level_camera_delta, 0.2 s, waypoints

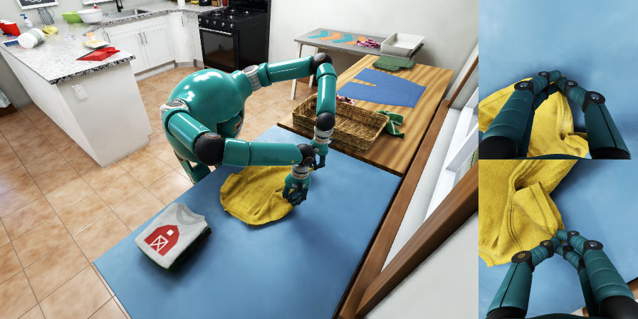R 190 734 578, -1 100 -1, 100 1 -3, 0, tips 0 -4 145, 12 5 148, -12 -3 145. L 318 739 776, 1 100 0, 44 0 -90, 0, tips 0 6 146, 12 -4 148, -12 -5 148. Base. Camera 1574, -2 66 75, 100 3 0

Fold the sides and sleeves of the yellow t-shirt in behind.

R506497486500509500500t500525484i500476487m500484490 L507498497500492500500t500473483i500522488m500522488
